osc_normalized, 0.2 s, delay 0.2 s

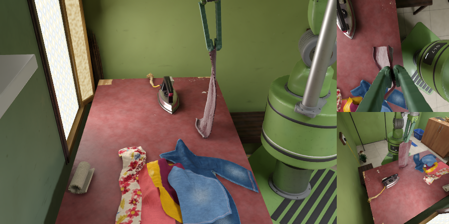R 408 183 1184, -12 -12 -99, -70 -70 17, 3. Camera -276 1202 1638, 57 -62 -54, -74 -67 -1

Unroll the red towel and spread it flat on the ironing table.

[-0.024, -0.020, 0.030, -0.002, 0.003, -0.001, 0.98]
